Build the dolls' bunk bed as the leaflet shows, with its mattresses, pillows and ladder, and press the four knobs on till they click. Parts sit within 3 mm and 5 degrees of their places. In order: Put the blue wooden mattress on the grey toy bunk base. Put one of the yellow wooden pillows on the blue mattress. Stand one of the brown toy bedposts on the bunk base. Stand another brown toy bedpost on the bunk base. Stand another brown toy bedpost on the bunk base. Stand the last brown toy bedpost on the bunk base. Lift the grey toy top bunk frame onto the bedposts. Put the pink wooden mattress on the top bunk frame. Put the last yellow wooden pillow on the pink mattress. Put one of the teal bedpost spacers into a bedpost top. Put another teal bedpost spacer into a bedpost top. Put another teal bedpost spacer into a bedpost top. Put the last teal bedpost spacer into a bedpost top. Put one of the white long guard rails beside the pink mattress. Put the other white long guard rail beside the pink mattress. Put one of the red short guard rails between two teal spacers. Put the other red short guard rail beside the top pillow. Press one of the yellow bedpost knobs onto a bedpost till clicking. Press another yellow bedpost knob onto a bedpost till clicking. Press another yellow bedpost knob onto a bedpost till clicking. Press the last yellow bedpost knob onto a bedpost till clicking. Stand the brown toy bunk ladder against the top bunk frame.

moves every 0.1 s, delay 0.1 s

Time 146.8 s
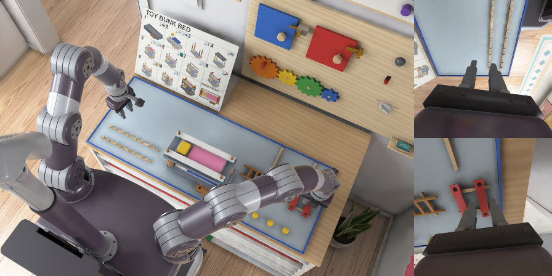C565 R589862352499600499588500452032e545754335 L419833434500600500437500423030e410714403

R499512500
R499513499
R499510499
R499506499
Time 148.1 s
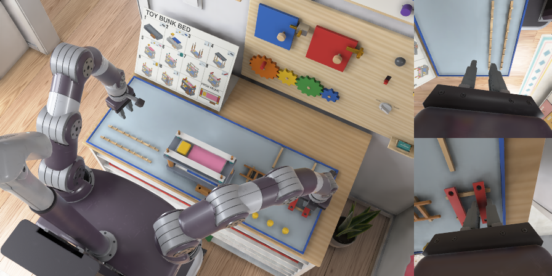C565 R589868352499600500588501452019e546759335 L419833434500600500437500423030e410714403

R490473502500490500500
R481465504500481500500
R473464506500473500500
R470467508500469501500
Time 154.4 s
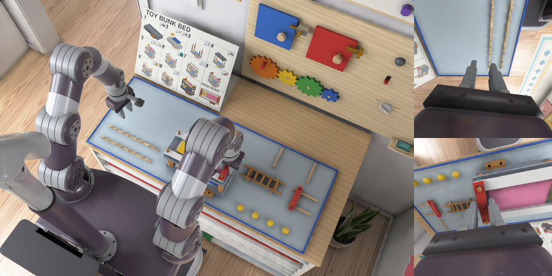C565 R513828374499600499412500547030e497710345 L419833434500600500437500423030e410714403

hold
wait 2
R501486498
R505476497
R524485494500502500500
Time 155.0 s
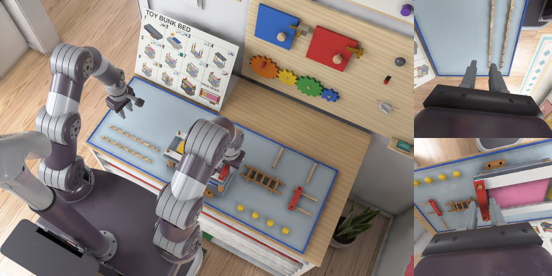C565 R513827374499600499412500547030e496709344 L419834434500600500437500423030e410714403

R545503489500504500500
R557519487500504500500
R558528487500503499500
R556532487500502499500
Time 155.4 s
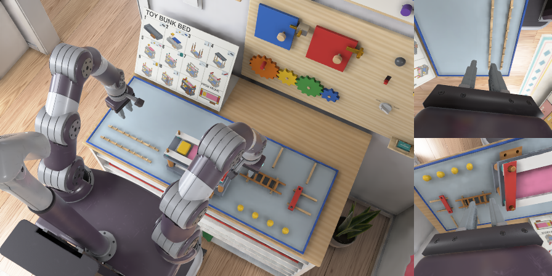C565 R531828370498600500414499551030e505711342 L419834434500600500437500423030e410714403

R555532486500501499503
R555532486
R555533486500499498503
R553534487500498498500
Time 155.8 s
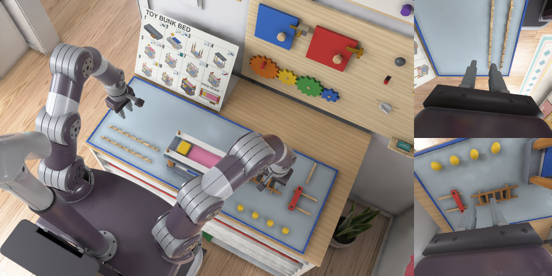C565 R554841365498600500415498552034e523724343 L419833434500600500437500423030e410714403

R550534488500497498500
R542532490500497499500
R532529492
R520524494500499498500
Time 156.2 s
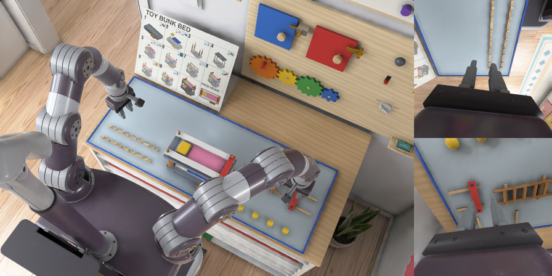C565 R573855360497600499413498549034e537741341 L419833434500600500437500423030e410714403

R510519497500499498500
R503510499
hold
hold
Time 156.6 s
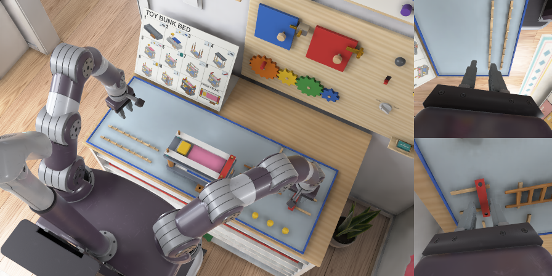C565 R578862359498600499412499548034e541749340 L419833434500600500437500423030e410714403

hold
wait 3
R498498500
hold
hold
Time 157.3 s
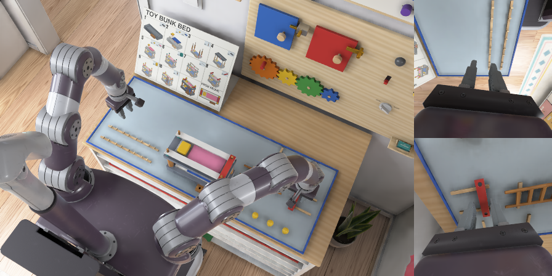C565 R577862359499600499412499548034e541749340 L419833434500600500437500423030e410714403

hold
R499505500
R498511500
R498513500
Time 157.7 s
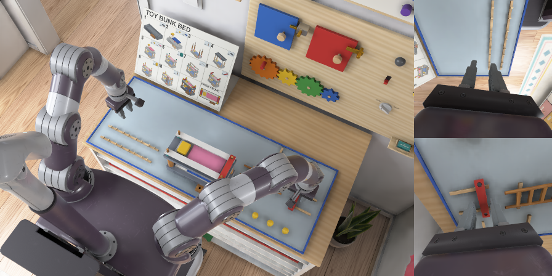C565 R577864359499600499412499548034e541750340 L419833434500600500437500423030e410714403

R499510500
R499506499
R499503499
hold
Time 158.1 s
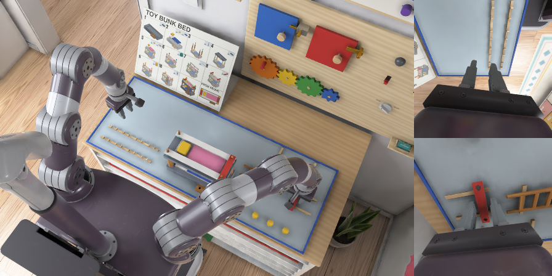C565 R577868359499600499412499548034e542754341 L419833434500600500437500423030e410714403

hold
R500498500500499500475
hold
R499499500
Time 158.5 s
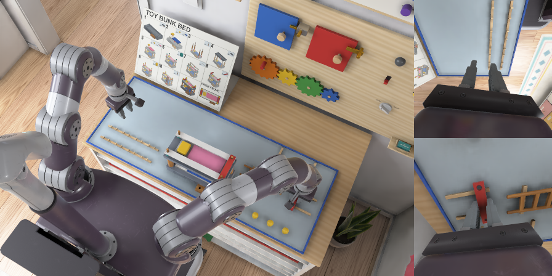C565 R577868359499600499412499547019e542754341 L419833434500600500437500423030e410714403

hold
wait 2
R498485500
R496470501500501500500
R489453503500502500500
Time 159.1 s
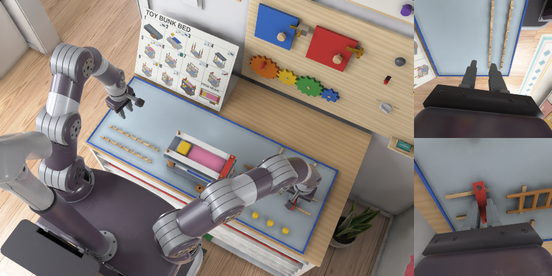C565 R577866359499600499412499547019e541752341 L419833434500600500437500423030e410714403

R480444506500502500500
R470443509500502500500
R461448512500503501500
R454454515500503502500
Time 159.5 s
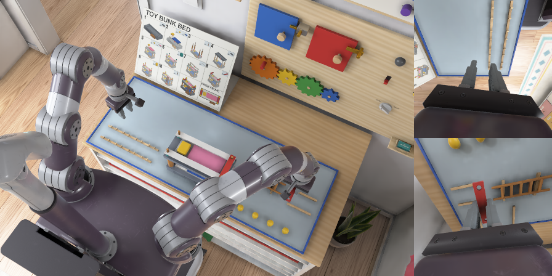C565 R570845362501600500413501550019e532733340 L419833434500600500437500422030e410714403

R448461517499503502500
R444467519499502501500
R441472519500502501500
R440476520
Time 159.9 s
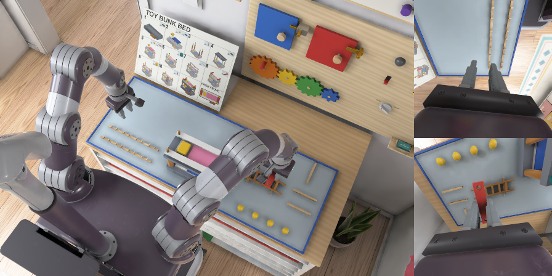C565 R552830368501600499415501553019e516717342 L419833434500600500437500422030e410714403

R438480520500499502500
R438483520500498502500
R437485521500498502500
R437487521500497502500
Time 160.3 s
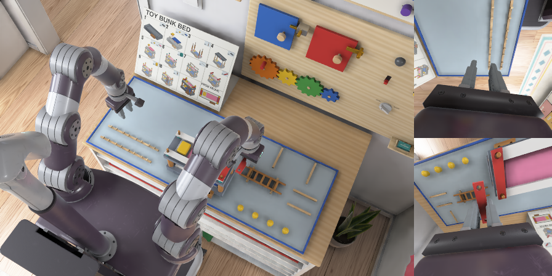C565 R525820378501600499415501553019e500709343 L419833434500600500437500423030e410714403

R436488521500497501500
R436490520500497501500
R436491520501497502500
R437493520501498502500
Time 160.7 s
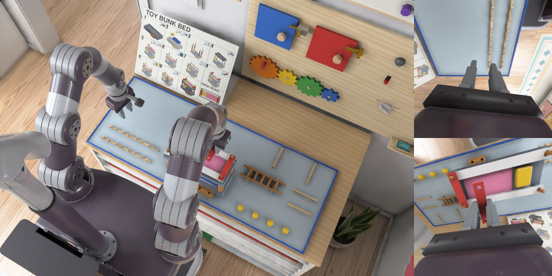C565 R499815388502600499413502550019e486706345 L419833434500600500437500423030e410714403

R439497519500498502500
R446502517
R456506514
R471510509
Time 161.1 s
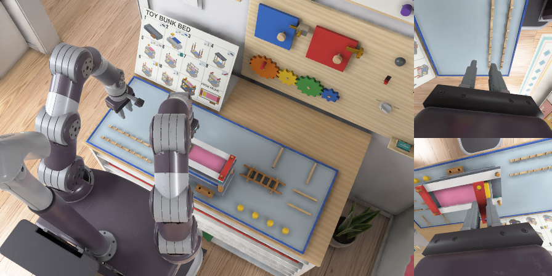C565 R477814396501600499412501547019e475707349 L419833434500600500437500423030e410714403

R484512504
R494509501
hold
hold
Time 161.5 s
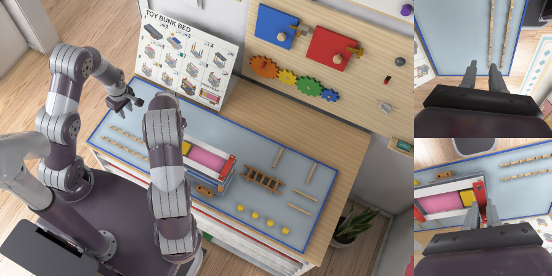C565 R467819400500600499412501547019e471710353 L419834434500600500437500423030e410714403

hold
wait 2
R501500498
hold
hold
